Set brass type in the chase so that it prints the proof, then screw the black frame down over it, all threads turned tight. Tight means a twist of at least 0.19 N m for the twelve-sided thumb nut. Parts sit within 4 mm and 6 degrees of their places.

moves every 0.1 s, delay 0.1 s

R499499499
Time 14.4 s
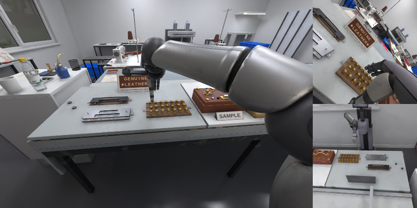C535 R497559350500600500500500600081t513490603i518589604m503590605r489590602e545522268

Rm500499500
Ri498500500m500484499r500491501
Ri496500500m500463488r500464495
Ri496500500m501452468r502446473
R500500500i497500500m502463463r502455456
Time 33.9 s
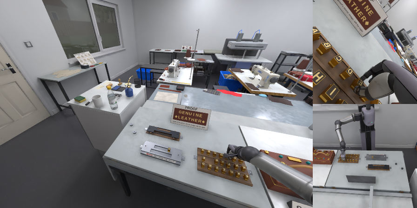C535 R610661340500600500530500595006t513526605i513553606m506537562r491534555e607584251

Rt500502499i500497499
Rt500506498i501493498m500500499r500500499
R499500500t501510496i502490496m500500497r500500497
hold
Rt501511497i502490497m500500497
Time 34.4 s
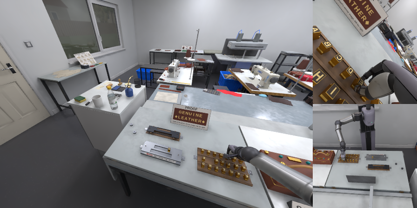C535 R610662340500600500530500595004t513527605i513551605m506537560r491534553e607584251

R499499500500499500500m500500497r500500498
Rt501510497r500500498
R499491500
R498476500500501500500i501490497m500500497r500501498
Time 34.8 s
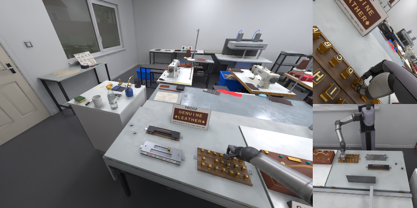C535 R610662340500600500530500596004t513528605i514551606m506537557r491534551e607584251

R485465502
R462463504
R439471508m500500498r500501498
R423482511
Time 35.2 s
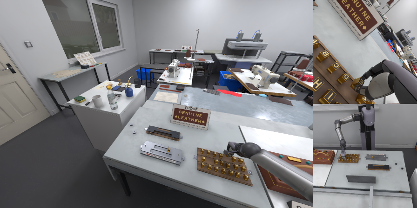C535 R603652341500600500530500595004t513528604i513551606m506537555r491535549e607582250

R415491513
R411497513
R410499512e478499548
R410499512
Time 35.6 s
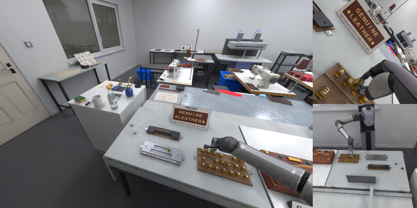C535 R577649346500600500531500595004t513528604i513551606m506537553r491535548e603581262

R409499512
R410499512
R409499512e453502553
R410499512e447505551
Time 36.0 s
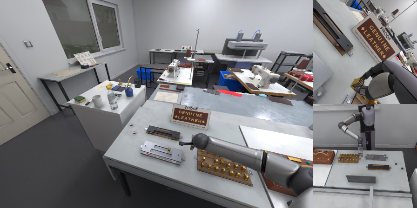C535 R548649350500600500531500595004t513528604i513551606m506537553r491535548e590580279

R415503511
R426512509
R445519506
R467524503
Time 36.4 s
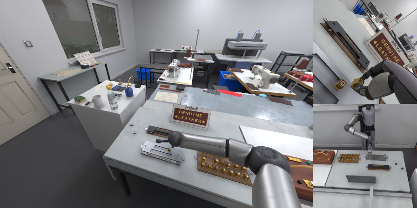C535 R522651354500600500531500595004t513528604i513551606m506537553r491535548e574583292

R485520501
R495513499
hold
hold
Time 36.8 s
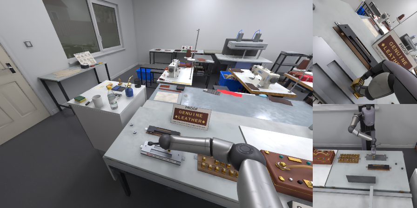C535 R517657354500600500531500595004t513528604i513551606m506537553r491535548e570586294

hold
hold
R500500498501500500500
R501501497502501500500
R502503496503502499500
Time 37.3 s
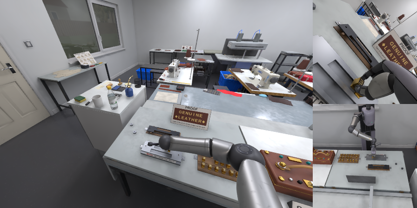C535 R517658354500600500531500595004t513528604i513551606m506537553r491535548e570586294

R502504497
R501506497
R501506498
R502505498
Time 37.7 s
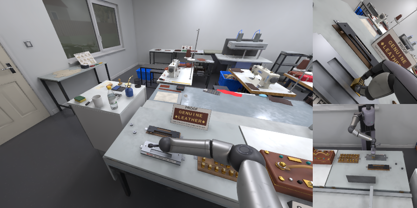C535 R518660353501600503532497595004t513528604i513551606m506537553r491535548e570587294

hold
R502501499
R501500499
hold
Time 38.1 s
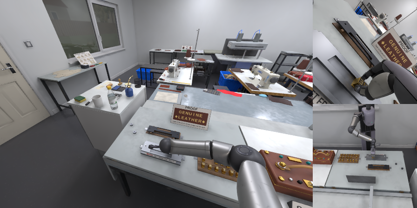C535 R518661353501600503532497595004t513528604i513551606m506537553r491535548e570587294

hold
hold
Rt501505499i501495499
R500499499500499500500t499500500i500499500
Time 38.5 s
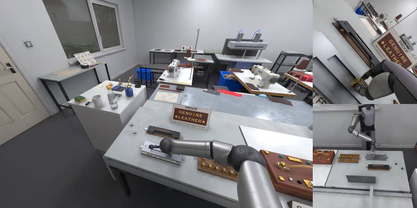C535 R518661353501600503532497595004t513528604i513551606m506537553r491535548e571587294

R500494499t500498500i500501500
R500487499500500500500t500497500i500503500e503497499
R503476499t500497500i500504500e509491496
R509467496t500493500i500508500m500500502r500499502e515485493
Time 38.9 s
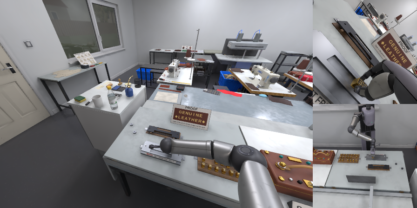C535 R519658353501600503532497595008t513525605i513554606m506537553r491535548e572586293

R530469491t500492500i499507500m500500505r500499504e532483482
R552477485t500494500r500499505e547487470
R570487480499499500500m500500505r500499505
R579494477m500500504r500499504
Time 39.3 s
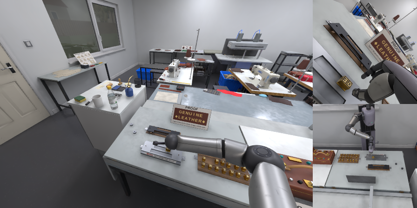C535 R530650350501600503532497595019t513518605i513561606m506537558r491534552e585581285

R581497476m500499504
R581499476m499500502
R581499476499500500500m499500501
R582500476
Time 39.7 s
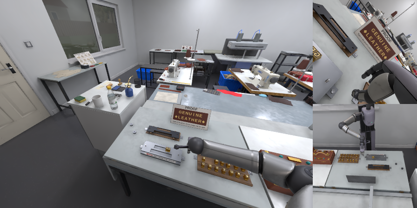C535 R556649343501600502531498595019t513517605i512562606m505537562r491533555e600580266

R582499476499500500500m500500501
R582500476499499500500
R582500477
R582500477
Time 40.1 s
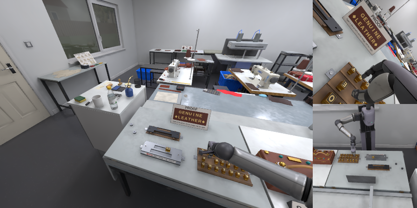C535 R582649336500600501530499595019t513517605i512562606m505536562r491533555e608582246

R581500477
R577502478499500500500
R560510483
R541518488
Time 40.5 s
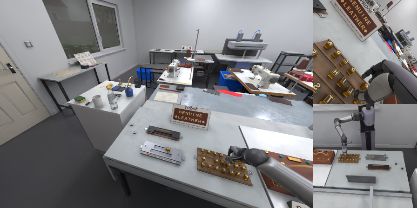C535 R608650329500600500530500595019t513517605i512562606m505536562r491533555e610585234

R522517494
hold
hold
R499501499
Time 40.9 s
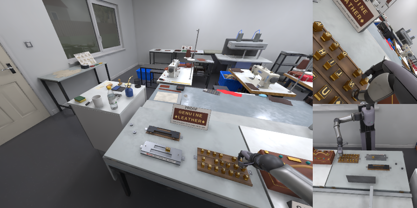C535 R616654326500600500530500595019t513517605i512562606m505536562r491533555e610585233

hold
hold
R496510501t500506500i500492500
R494520502
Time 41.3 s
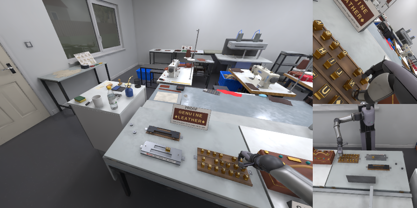C535 R616655326500600500530500595018t513518605i512561606m505536562r491533555e610585234

R494522502i500492500
R496516501t500505500i501492500
R498508500t500504500i501492500
Rt500504500i501492500
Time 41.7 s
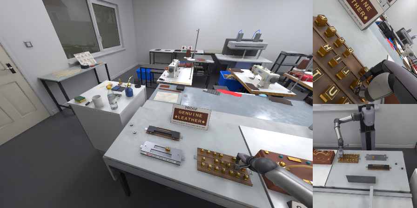C535 R615661327500600500530500595007t513524605i513551606m505537563r491533555e610585237

Rt500502500i501495499
Rt500506498i501492497m500500499
Rt501510497i502488495m500500497r500500498
Rt501512496i501491496
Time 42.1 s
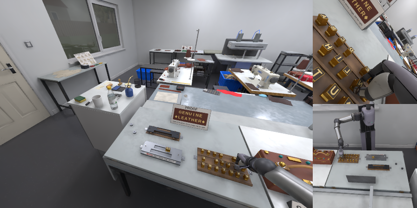C535 R615661327500600500530500595006t512523605i513547606m505537562r491533555e610585237

Rm500500497r500500497
Rt501510497m500500497
R499499501500499500500i502490496r500500498
R499497500m500500497r500500498
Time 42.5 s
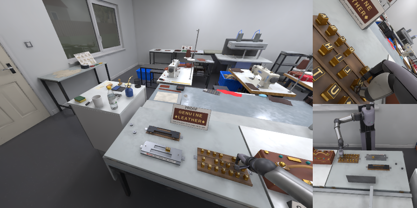C535 R615662327500600500530500595005t513525604i513549606m505537558r491533552e610585237

R499484500
R495470501501501500500m500500497r500501498
R476463506
R455465512
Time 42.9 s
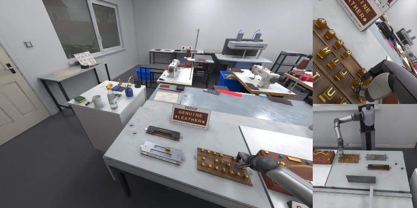C535 R614656327500600500530500595006t513524604i514548606m505537555r491534550e610585235

R435476518m500501498r500501498
R423487522
R417495523
R414498523
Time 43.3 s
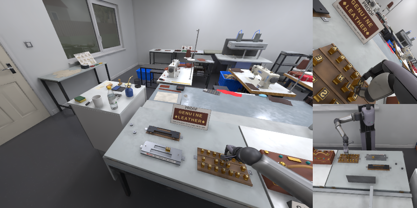C535 R591649334500600500530500595006t513524604i514548606m505538553r491535548e609582244

R414499523r500501499e483495559
R414499523e476499562
R413500523e469502564
R413499523
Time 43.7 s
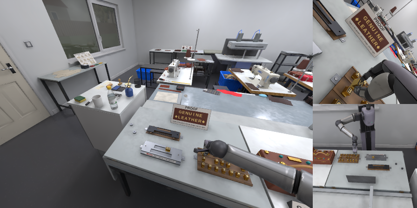C535 R564649341500600500530500595006t513524604i514548606m505538553r491536547e602580263

R413499523
R413499522
R413499522
R415501522e438506550
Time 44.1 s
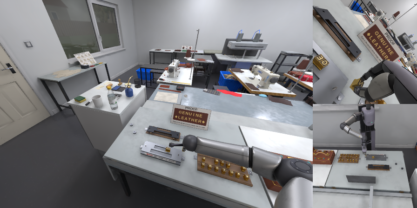C535 R536649349500600500530500595006t513524604i514548606m505538553r491536547e586580283

R424507519
R437515515
R459521509t502510498
R478523504
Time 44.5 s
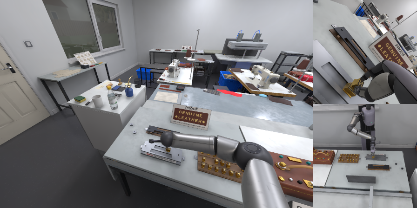C535 R515653355500600500530500595006t513524604i514548606m505538553r491536547e569583294

R492517501
hold
hold
hold
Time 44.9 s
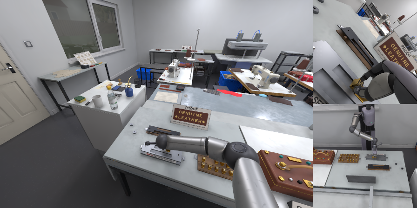C535 R513658355500600500530500595006t513524605i514548606m505538553r491536547e566585295

hold
R500499499499500500500
R501500500496501499500
R502502501494501499500
R502504501
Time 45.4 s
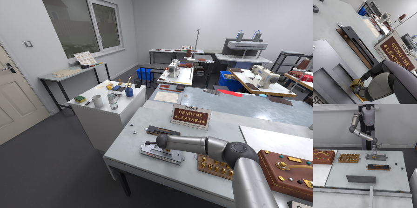C535 R514658355500600497531503595006t513524605i514548606m505538553r491536547e566585296

R501505500497500500500
R502506499
R502505498499500500500
R503505498i501491497
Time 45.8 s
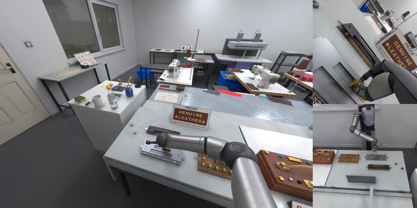C535 R514660355500600494531505595006t513524605i514548605m505538553r491536547e566586296

R502502498
hold
hold
hold
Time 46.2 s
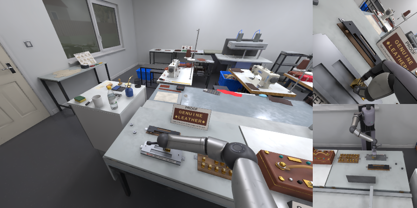C535 R515661355500600494531506595006t514524605i513548606m505538553r491536547e566586296

hold
Rt501505499i501495499
Rt499500500i500499500
R500494499t500498500i500501500
R500487499t500497500i500502500e505497498
R502476498t500496500i499504500
R508469496t500493499i499510499m500500502r500499502
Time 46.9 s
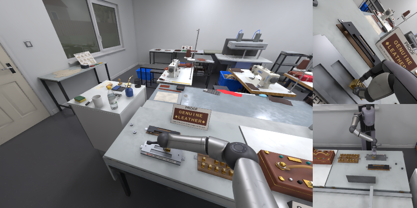C535 R515658355500600494531506595011t513521605i513551606m505538553r491536547e567585295

R527470488501500500500i500511499m500501503r500498505
R547477480t500497500m500500504r500498506
R564487472501501500500i500504500m500499506r500499505e558491463
R572493469501501500500m500498506r500500504e562497453
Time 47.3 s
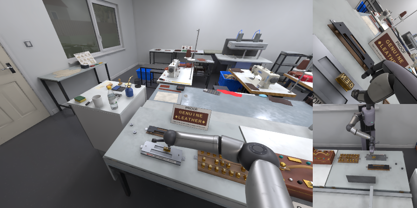C535 R528650350500600495531505595021t513516605i513561605m505538557r491534552e580580288

R575497467501500500500
R575498467502500500500r500500502
R575499467t499501500m500500501
R575499467
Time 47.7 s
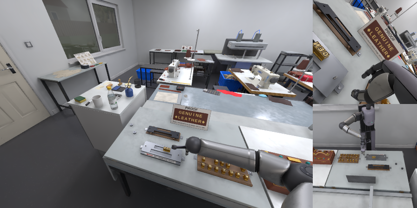C535 R549650341500600497531503595020t513516605i513562605m505536561r491534555e594581275

R575500467501501500500
R575500467
R575500467
R575499467501500500500
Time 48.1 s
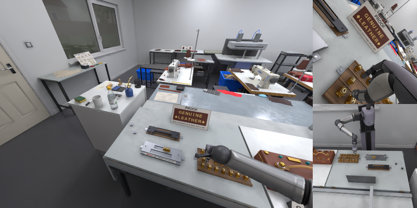C535 R576650330500600498532502595019t512517605i513562605m505536562r491534555e608582247

R574500468502500500500
R570503470
R554511477
R537518484
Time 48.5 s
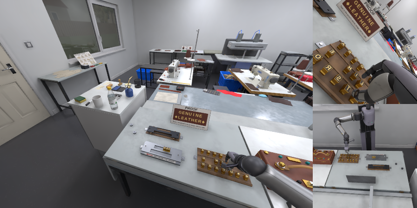C535 R599651320499600500532500595019t512517605i513562605m505536562r491534555e610586228

R519517492
hold
hold
hold
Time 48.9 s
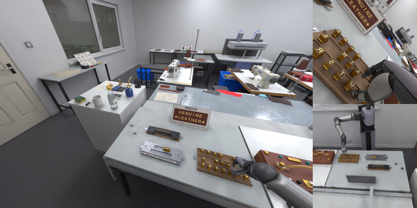C535 R604655318499600500532500595019t512517605i513562605m505536562r491534555e610586226

hold
R499500500
hold
R498505501t500506500i500495500
R495515501
R494521502t500506500i500495500
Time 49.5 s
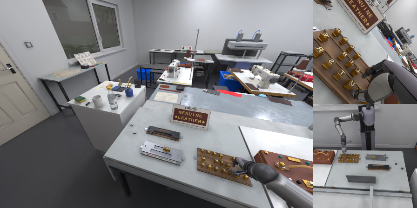C535 R604656318500600500532500595016t512520605i513560605m505536562r491534555e610586227

R495519502t500505500i500495500
R498512501t500505500i500495500
Rt500505500i500495500
Rt500506500i500495500
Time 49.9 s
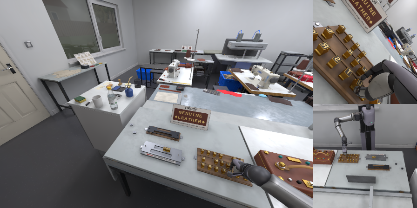C535 R603662319500600500532500595007t513526605i513554605m505536562r491534555e610586230

Rt500502500i500498500
R499500500500499499500t501505498i501495498
Rt501509497i502490497m500500498r500500497
Rm500500497
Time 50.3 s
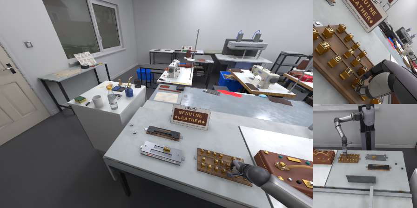C535 R603662319500600500532500595004t513528605i513553605m505536562r491534555e610586230

Rt500510497i501490497
Rm500500497r500500498
Rt501510497m500500497r500500498
R499492500r500500498
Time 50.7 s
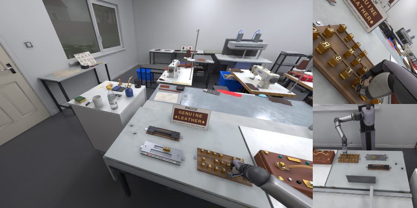C535 R603662319500600500531500595004t512528605i513552605m505537558r491534551e610586230

R499478500
R488467504m500500497r500501498
R469463511
R449470520
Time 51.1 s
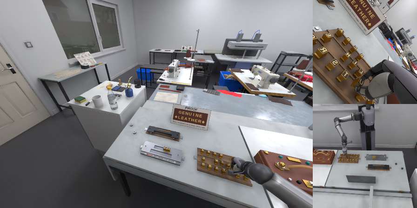C535 R600654320500600500531500595004t513528605i513552605m505537555r491535549e610586229

R434481527m500501498r500501498
R426491530e493491558
R422497531e489491567
R421499531e482492571
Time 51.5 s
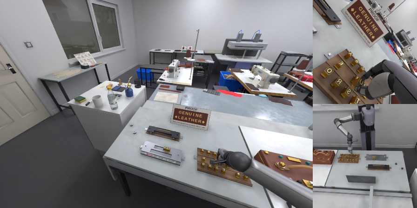C535 R578649329501600500531500595004t513528605i513552605m505538553r491536547e609582245

R420499531e474494574
R419499531e466494573
R419499531501499501500
R419499531
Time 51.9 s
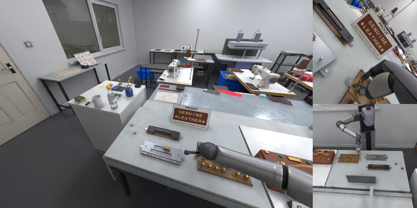C535 R553649339500600500531500595004t513528605i513552605m505538553r491536547e599580269

R419499530
R419499530e441502556
R419499530e436504550
R425504528e437508542
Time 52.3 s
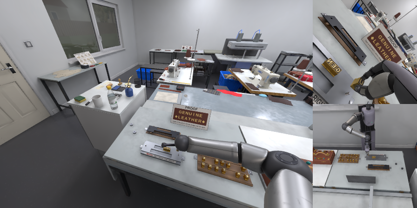C535 R528649349500600500531500595004t513528605i513552605m505538553r491536547e581580288

R434511524e442512531
R452519516e453516522
R471523509e470517512
R487520503
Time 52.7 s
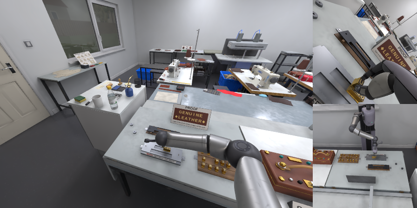C535 R510654356500600500531500595004t513528605i513552605m505538553r491536547e565584296

hold
R499505499
hold
hold
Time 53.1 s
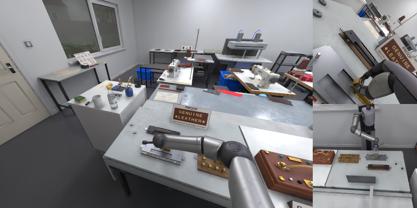C535 R509657356500600500530500595004t513528605i513552605m505538553r491536547e563586297

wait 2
R501500498
R502502497501501500500
R503504497
R502505497
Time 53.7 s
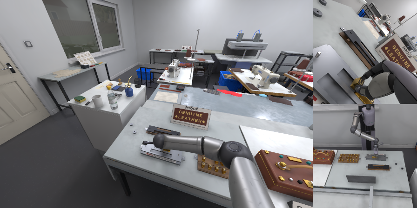C535 R510658356500600501531500595004t513528605i513552605m505538553r491536547e564586296

R502506498
R502506498500500500500
R503504499
hold
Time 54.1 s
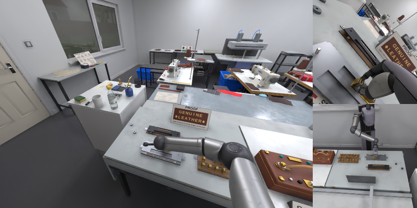C535 R511660355500600501531499595004t513528605i513552605m505538553r491536547e564587296

hold
R501500499
hold
R500500499
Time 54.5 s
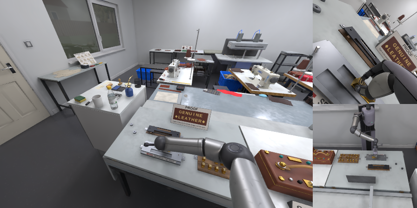C535 R511660356499600501531499595004t513528605i513552605m505538553r491536547e565587296

hold
hold
Rt500507498i501493498
Rt500502499i500498499
R499495499t500499500i500501500
